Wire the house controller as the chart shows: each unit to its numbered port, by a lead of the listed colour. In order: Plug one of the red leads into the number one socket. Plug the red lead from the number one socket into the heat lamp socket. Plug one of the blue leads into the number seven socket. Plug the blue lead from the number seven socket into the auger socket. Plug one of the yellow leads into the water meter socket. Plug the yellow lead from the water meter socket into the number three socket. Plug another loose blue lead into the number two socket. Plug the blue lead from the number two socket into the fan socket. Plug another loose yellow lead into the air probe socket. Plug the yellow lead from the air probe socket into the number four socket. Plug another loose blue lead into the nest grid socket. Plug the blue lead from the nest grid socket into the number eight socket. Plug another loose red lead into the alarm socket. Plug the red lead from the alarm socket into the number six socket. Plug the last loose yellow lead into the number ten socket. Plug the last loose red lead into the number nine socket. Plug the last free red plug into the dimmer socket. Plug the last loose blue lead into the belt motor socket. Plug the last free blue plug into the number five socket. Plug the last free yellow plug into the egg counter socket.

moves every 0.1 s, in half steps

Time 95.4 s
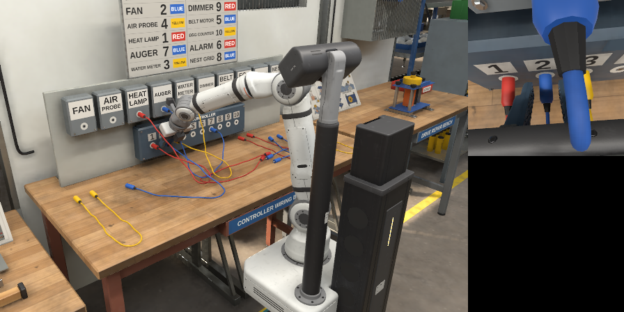C524 R437649604458576549575499566029e542576538

R532460462498500498500
R543446450
R547440445
R553434437
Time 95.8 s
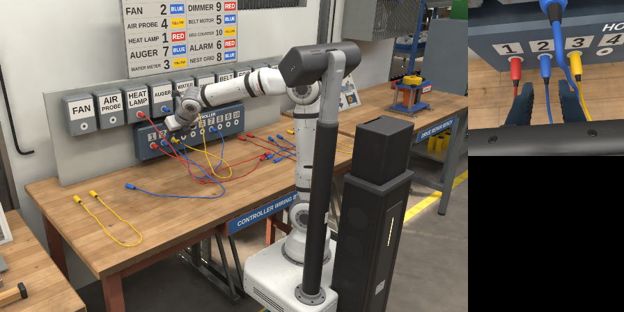C524 R445640595458577549575499566029e553574532

R548436429
R535444416498498498500
R513464407498492498500
R486490401498484498500
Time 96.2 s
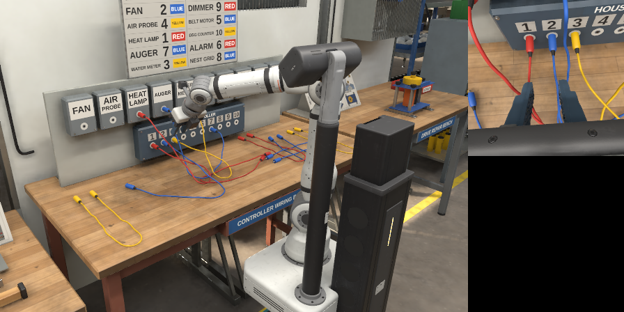C524 R452629579457577548574499567029e566573528

R463514402500478500500
R445532407500478500500
R439540411500478500500
R437542413498478500500
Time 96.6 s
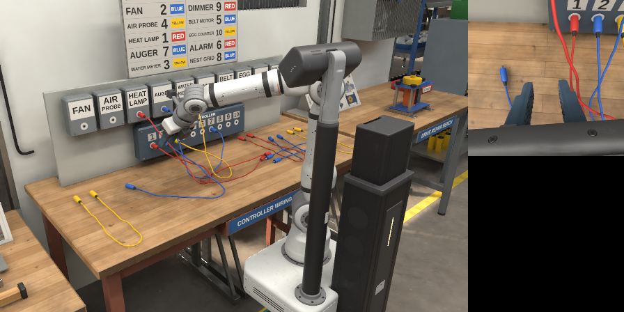C524 R443633560451577541564499577029e563573529

R435546419498476500500
R434556434498478500500
R435568454500482500500
R443572481500490500500
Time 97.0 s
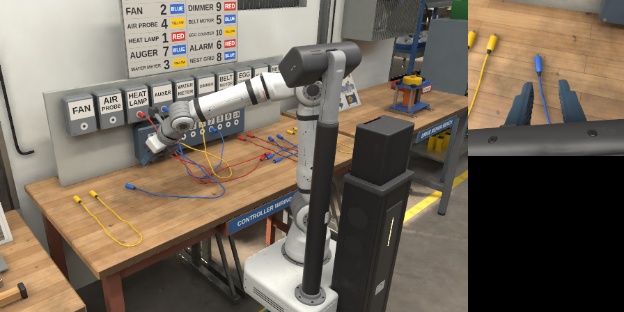C524 R430644547446577534552499585029e552574529

R454568503
R469556518
R481540517
R491520511
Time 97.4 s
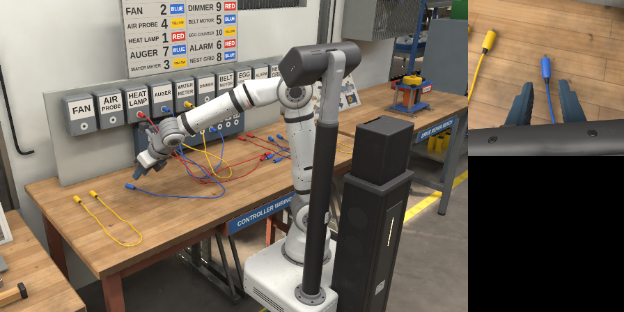C524 R423655549446577533551499586029e542575529

hold
hold
R488516509
R475534515
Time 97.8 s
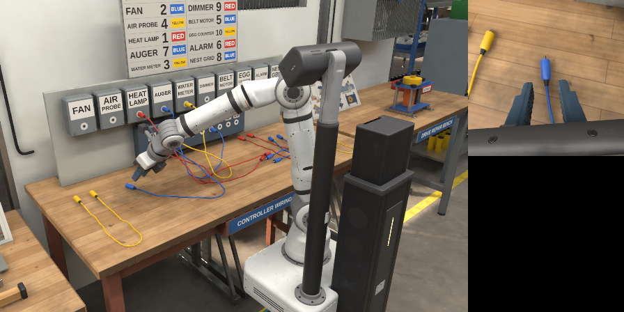C524 R422657549445577533551499586029e540576529

R467544520
R471538516500502500500
R477532513
R481528511
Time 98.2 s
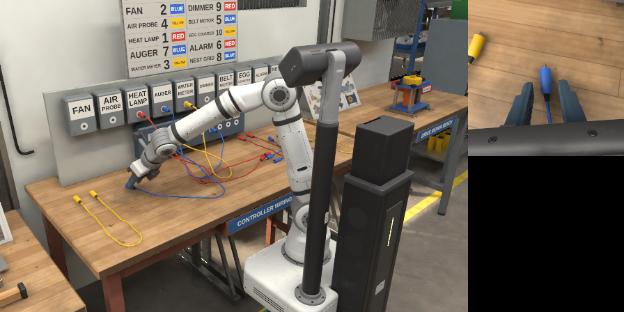C524 R416665553446577533552499586029e531578530

R485520511
R488514507
R494508504
hold
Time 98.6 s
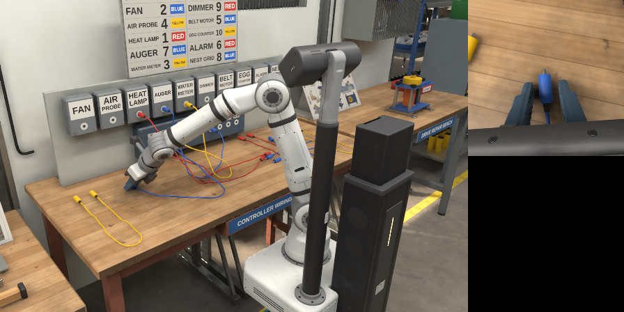C524 R414669554446577533552499586029e528579531

R500500500
hold
hold
R500500500500500502470
hold
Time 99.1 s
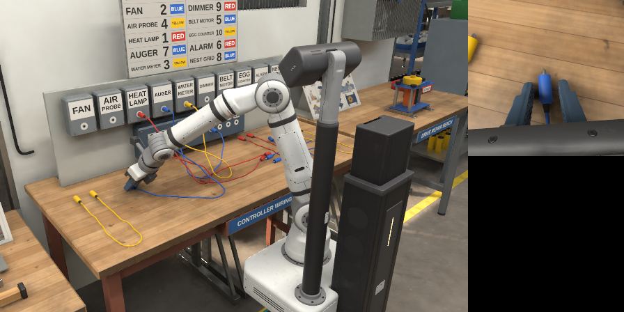C524 R414669555445577533552500586029e528579531

R500500500500500500500
hold
hold
hold
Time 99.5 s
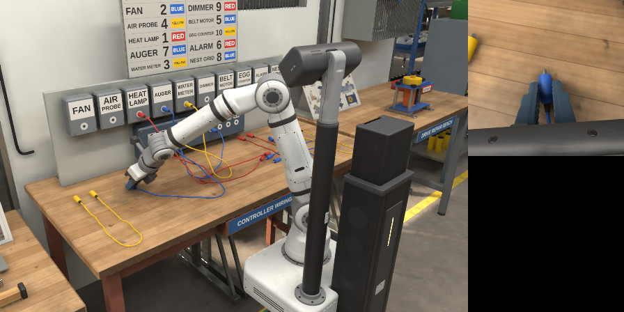C524 R414669555446577533552499586014e528579531

R508490496
R521474487
R531452478
R533434472
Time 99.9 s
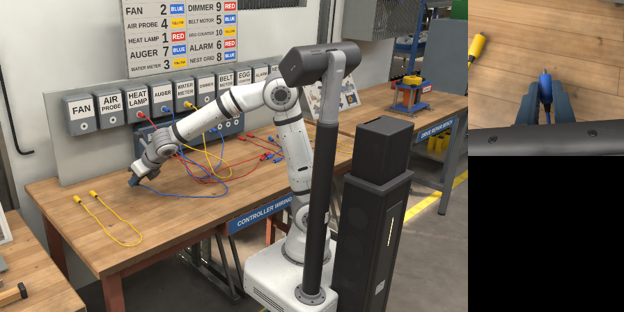C524 R418662552445577533551499586014e533577530

R515420473500504500500
R489408479500512500500
R459410488500518500500
R440414495500520500500
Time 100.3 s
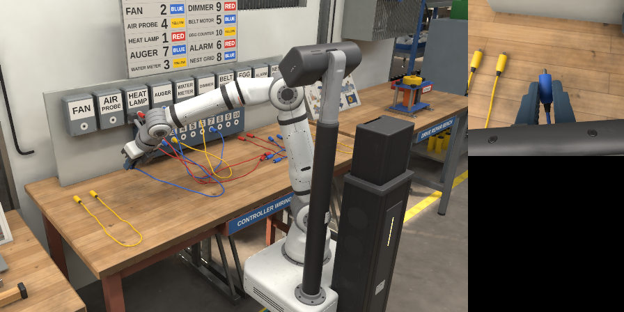C524 R415645548448577538559500581014e536576528

R432420500500520500500
R428420502500520500500
R428422502500520502500
R430424502502520502500
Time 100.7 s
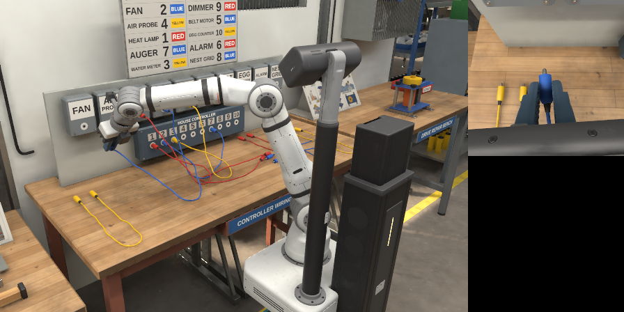C524 R400629548454577544570500572014e522581527

R434434506502518502500
R441444511502512500500
R451462519500506500500
R463478522
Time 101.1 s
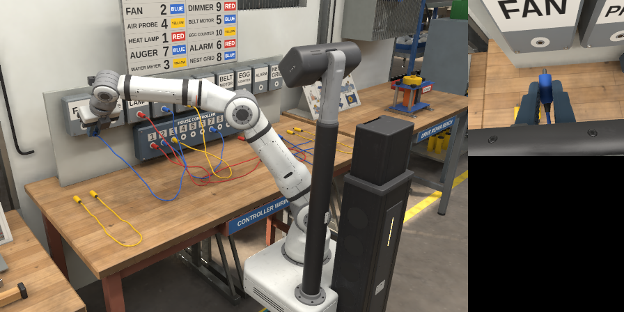C524 R389619550458577548575499566014e506590526

R477490519
R489496511
hold
R500498500
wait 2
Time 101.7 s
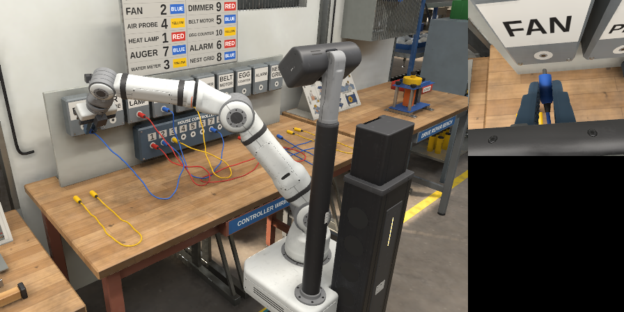C524 R387618552458577548575499566014e502593527

hold
R498498502
R496496504
R494496508
R494496508
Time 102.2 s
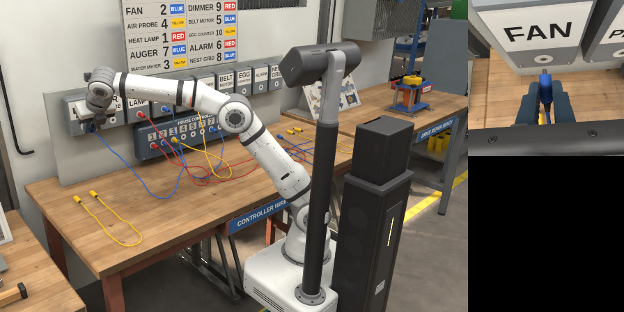C524 R386617553458577548575499566014e501593527

R492496508
R492498508
R493500510
R493500510
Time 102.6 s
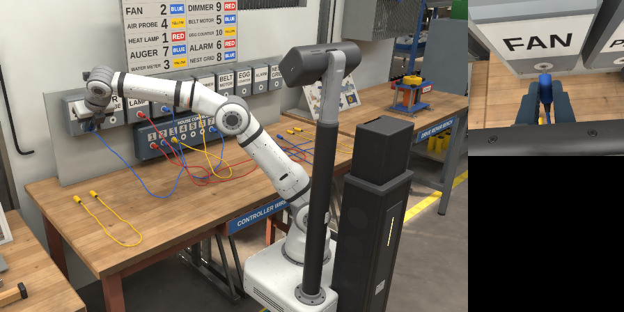C524 R384617555458577548575499566014e499595528

R492498508
R492500508
R493500510502502502500
R491500513
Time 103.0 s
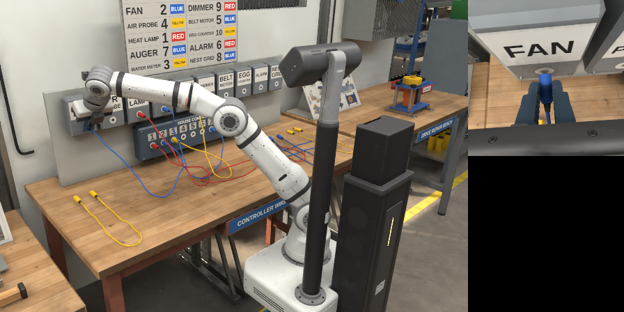C524 R383617556458577548575500566014e498596529

R491498513
R489498515
hold
hold
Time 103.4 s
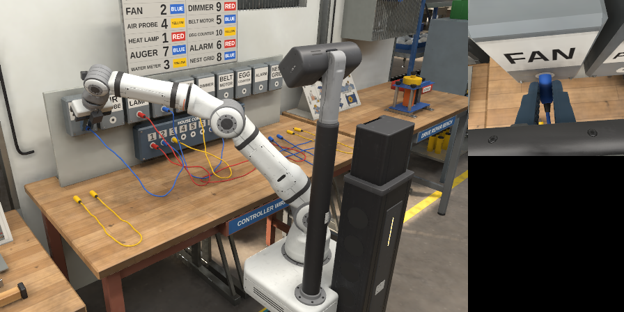C524 R382617557458577548575500566014e496598529

hold
R500500504
R502500500
hold
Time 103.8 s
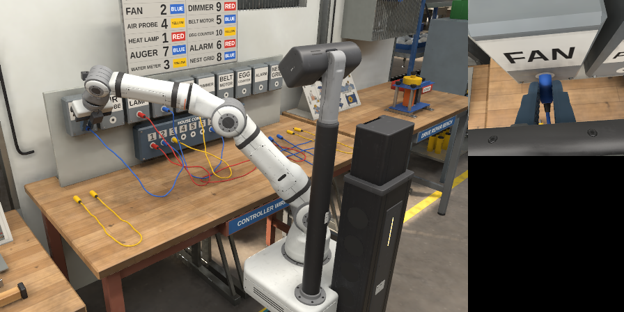C524 R382617557457576548575500566014e497597529

R504498498
hold
hold
R502498500
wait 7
R500498500500500500516
hold
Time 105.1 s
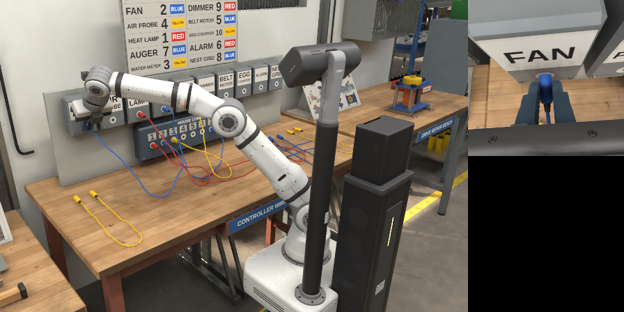C524 R382617557458577548575500566014e497597529

hold
hold
hold
hold
R504498496
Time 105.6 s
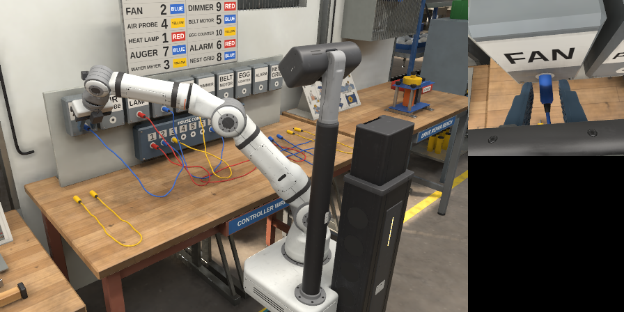C524 R382617557458576549575500566030e497597529

R515484483
R528472464498500498478
R541484442494500494500
R544514427489500491500
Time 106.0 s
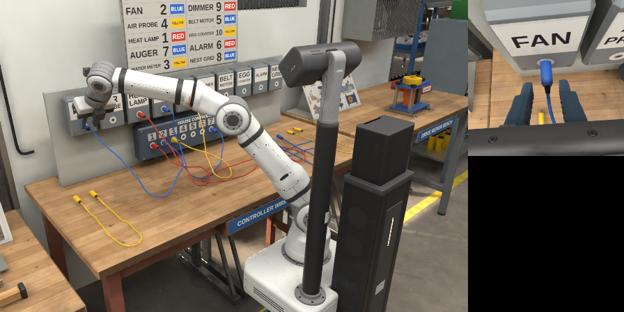C524 R387613551459578547575500566027e501594527

R544544421485500487500
R540560422483500483500
R534564428483500485500
R531558438485500487500
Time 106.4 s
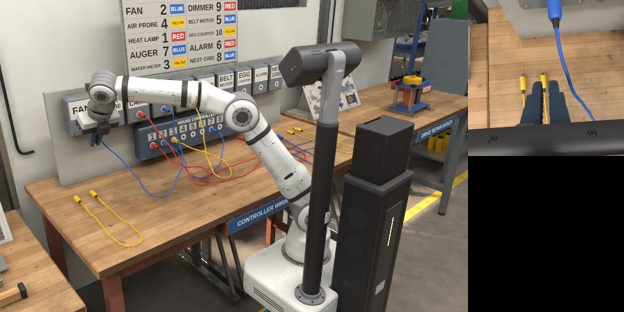C524 R395624535467586539575499566007e506591523

R525546453489500491500
R518536463492500492500
R509520479
R504506492498500498500
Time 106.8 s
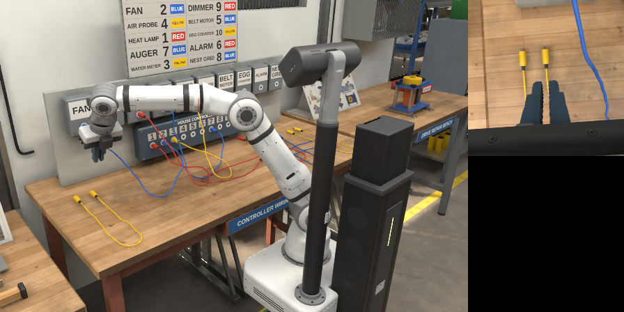C524 R399631527471589534575499566007e508589521

hold
R500500500
hold
hold
R494520508500500500523
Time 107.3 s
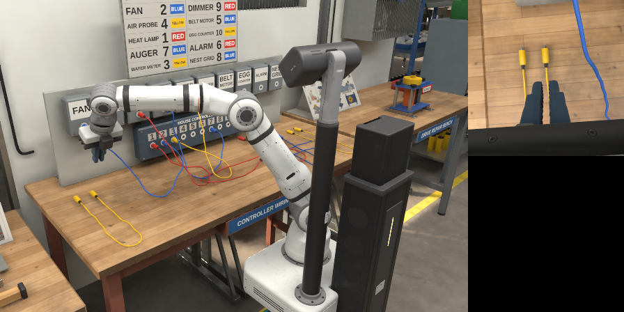C524 R399631527471590534575499566007e508589521

R487540517
R479562523
R475570525
R474580530498500498500
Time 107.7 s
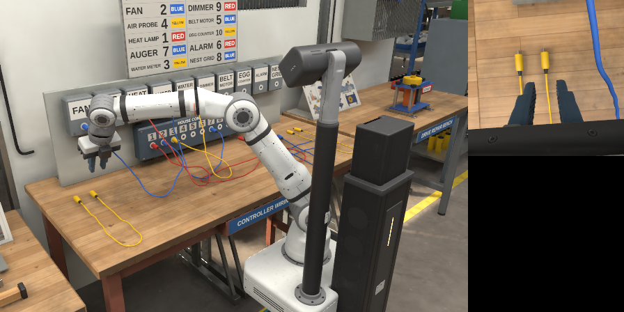C524 R396642531472590534575499566029e505591522

R474584532
R474580530
R477568525
R481556521
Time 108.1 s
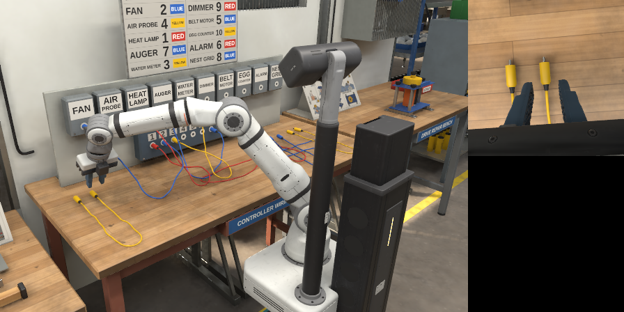C524 R391658537472590533575499566030e499595525

R487546517
R489536513
R491530511
R492524508
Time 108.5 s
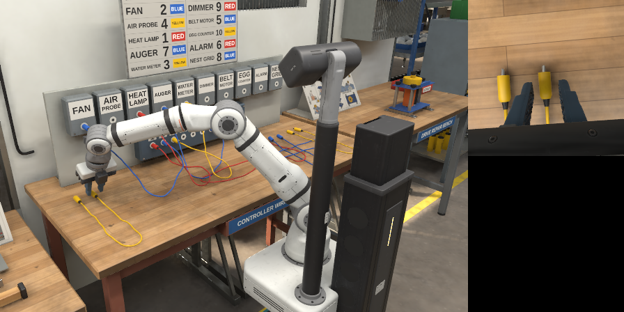C524 R388666540472590533575499566030e496598526

R494518506
R496508504
hold
hold
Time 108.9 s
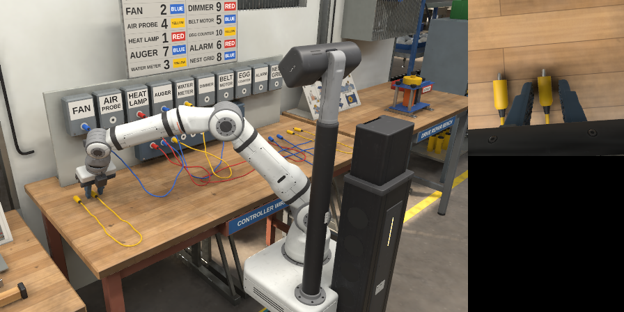C524 R387669541472590533575499566030e495599526

hold
R500500500500500500470
hold
hold
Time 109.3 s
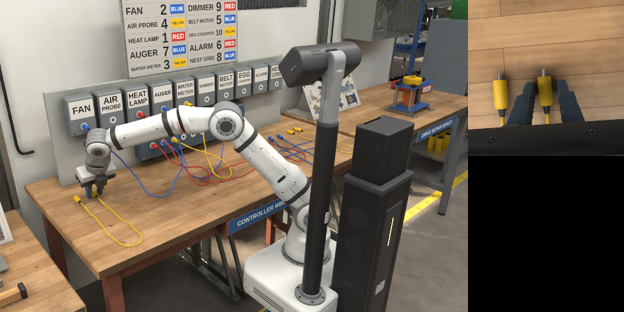C524 R387669541472590533575499566022e495599526

hold
hold
hold
R506488494
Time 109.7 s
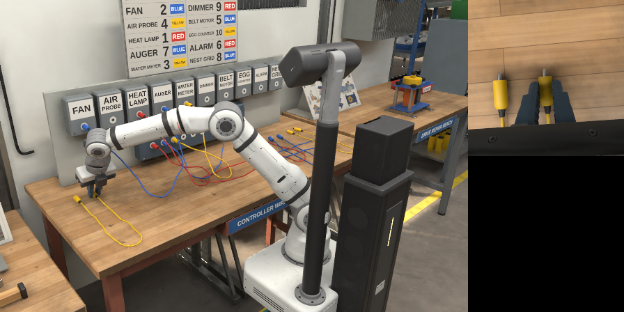C524 R387669541472590533575499566014e495599526

R515466483
R525440473
R532422464
R534412460
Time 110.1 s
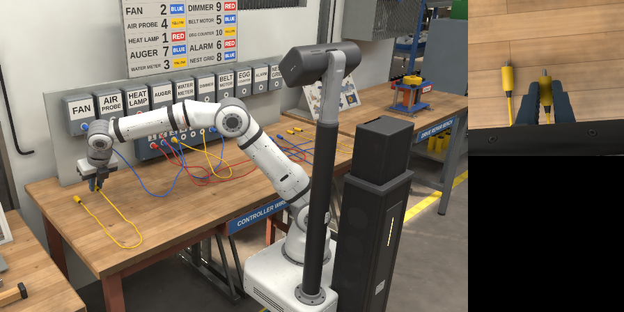C524 R391659536472590533575499566014e500595524

R536402458500500500500
R536398468
R537394480
R537400510
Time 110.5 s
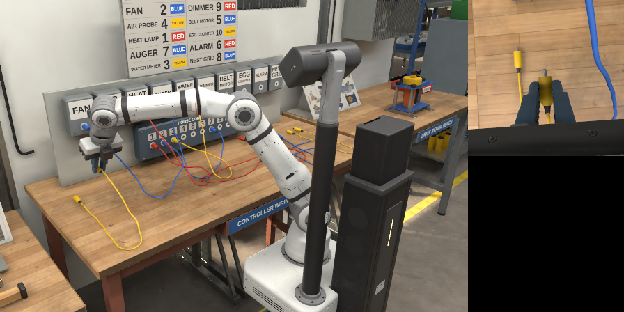C524 R399639530472590533575499566014e507589522

R532412544
R530428576
R527442593
R524450601
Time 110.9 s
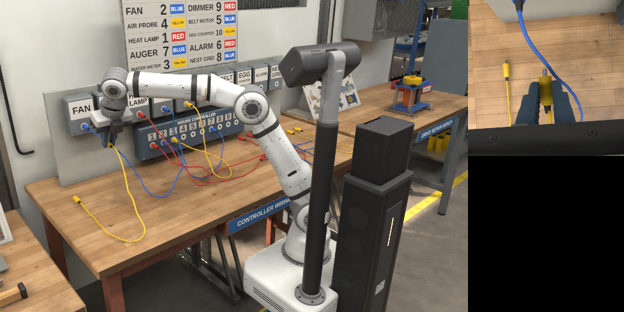C524 R405623542472590533575499566014e513586527

R522454603
R515464597
R507478588
R494498570
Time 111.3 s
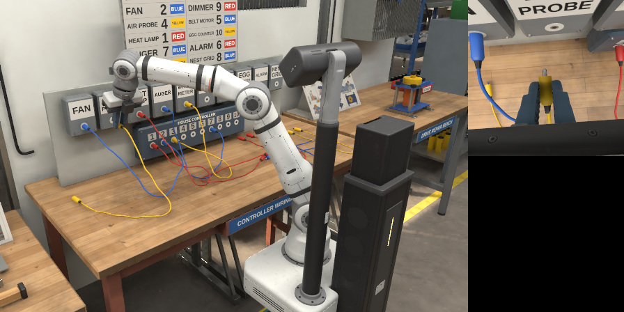C524 R408616562472590532575500566014e514585534

R485510551
R486512529502500502500
R491508513
hold
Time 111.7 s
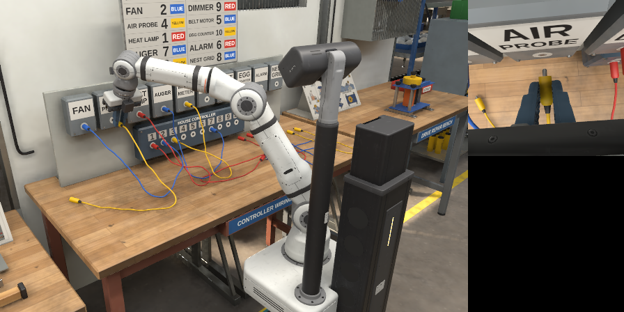C524 R405618569472590533575499566014e512587536

hold
hold
hold
R500500500
R498500502
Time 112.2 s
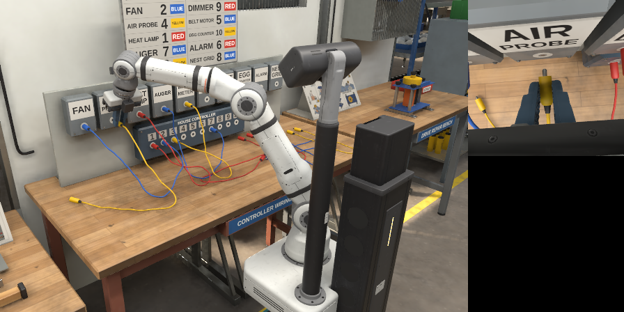C524 R405618569471590533575500566014e512587536

R494498506
R492496506
R492498506
R492498506
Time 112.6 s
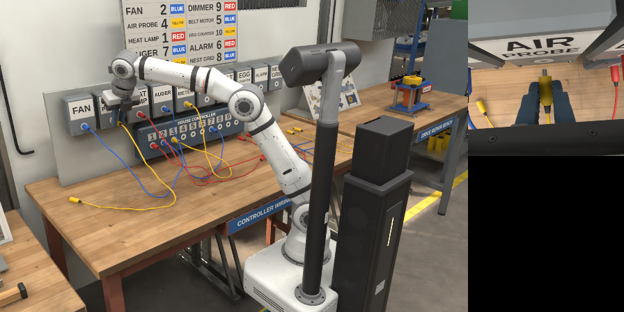C524 R404617570471590533575500566014e510588537

R492500508
R493500510
R493498510
R493498510
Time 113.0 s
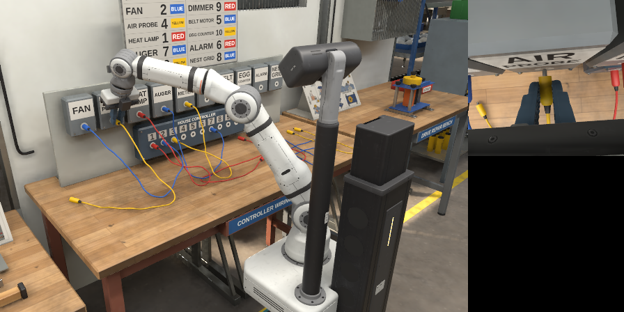C524 R402617572472590533575499566014e508590538

R493500510
R491500511
R491500513
R489500513
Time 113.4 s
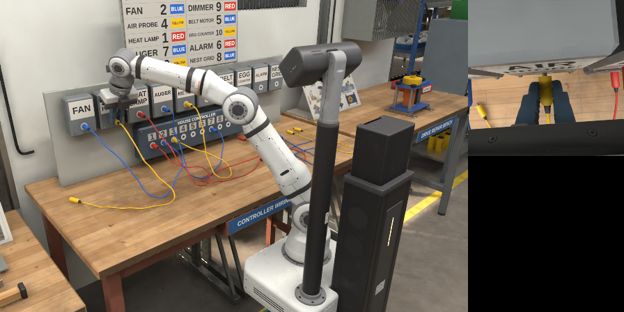C524 R402617573472591532575499566014e506591539

R489500513
hold
hold
hold
R498500502
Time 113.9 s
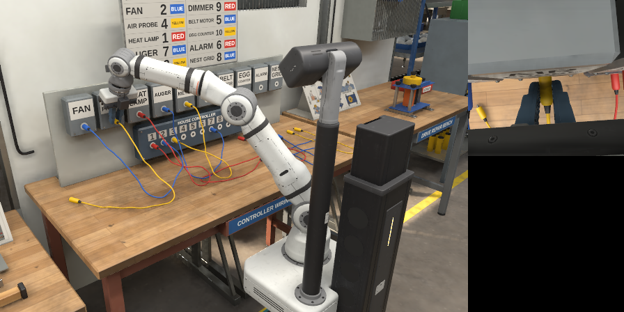C524 R401617574472590532575499566014e504592539

R502502498
hold
hold
R502500498
